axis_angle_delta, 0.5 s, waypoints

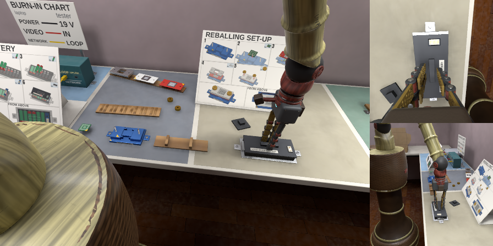R 567 -382 48, -1 0 -100, -96 -30 1, 26. Base. Camera 19 -302 569, 67 28 -69, 41 -91 2

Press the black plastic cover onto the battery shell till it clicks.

position: -0.1 -0.1 1.2; rotation: 0.92 0.17 -0.36 0.1; gripper: 5.0
base: 0.0 0.0 0.0
